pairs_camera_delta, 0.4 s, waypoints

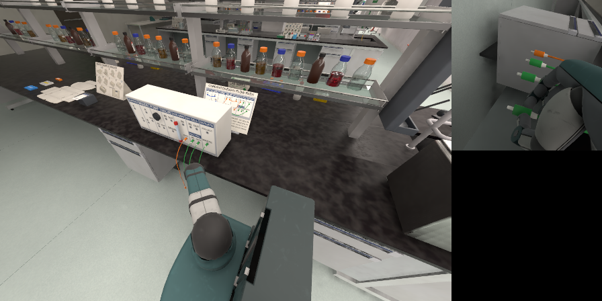R -177 328 1165, 30 -20 93, -93 -29 24, 0, tips 17 35 106, 19 56 108, 6 44 66. Base. Head -66 46. Camera 1551, 0 -70 -72

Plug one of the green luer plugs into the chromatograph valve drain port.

position x=-4 y=-4 z=-18 rotation rx=-2.5 ry=-1.8 rz=+3.9 grip=+1 thumb thumb_x=+2 thumb_y=+18 thumb_z=-10 index index_x=+3 index_y=-17 index_z=-11 middle middle_x=+0 middle_y=+1 middle_z=-3 | head pan=+0.2 tilt=+0.0
